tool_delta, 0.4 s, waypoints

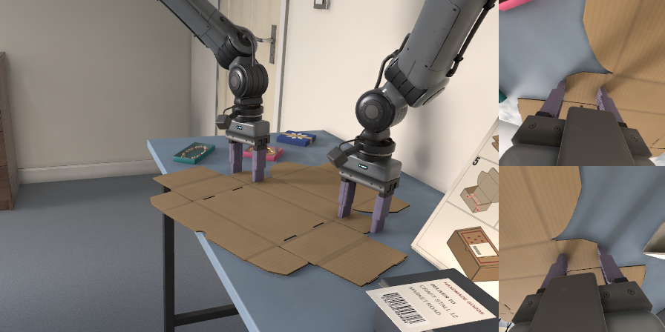R 225 368 784, -3 100 3, 69 5 -72, 61. L 12 368 1002, 3 100 -3, 70 -5 -71, 61. Base. Camera 382, 2 33 94, 100 -5 0

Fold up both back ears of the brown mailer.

R497489479500500500499 L499513479499500500499 B500500500
